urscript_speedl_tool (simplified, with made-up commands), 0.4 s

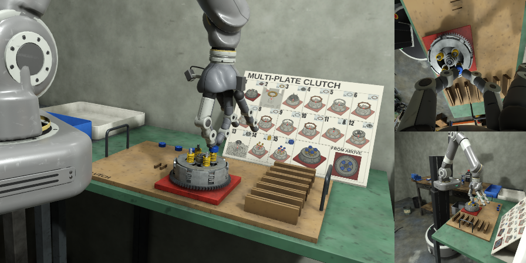R 61 226 821, 1 100 0, 65 0 76, 6, tips 0 -15 176, 30 125 157, 0 14 178, -30 125 157. Camera 360, 2 25 97, 100 -7 0

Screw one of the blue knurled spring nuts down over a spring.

speedl(in_tool([0.005, -0.003, 0.001, 0.01, 0.00, -2.05]), a=5)
rq_move(246)
set_thumb([0.000, 0.000, 0.000])
set_index([0.000, 0.000, 0.000])
set_middle([0.000, 0.000, 0.000])
set_ring([0.000, 0.000, 0.000])
